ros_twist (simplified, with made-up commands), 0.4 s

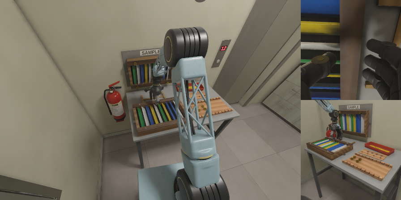R 734 39 79, 0 1 -100, 100 9 1, 49, tips 0 -38 176, 30 35 179, 0 35 178, -30 34 178. Base. Camera 21 192 795, 71 -10 -70, -15 -99 0

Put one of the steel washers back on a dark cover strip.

twist: {linear: {x: 0.000, y: 0.001, z: 0.074}, angular: {x: 0.00, y: 0.00, z: 0.00}}
gripper: {position: 0.051}
thumb: {thumb_x: 0.000, thumb_y: 0.003, thumb_z: 0.000}
index: {index_x: 0.000, index_y: -0.003, index_z: 0.000}
middle: {middle_x: 0.000, middle_y: 0.000, middle_z: 0.000}
ring: {ring_x: 0.000, ring_y: 0.000, ring_z: 0.000}
cmd_vel: {linear: {x: 0.000, y: 0.000}, angular: {z: 0.000}}
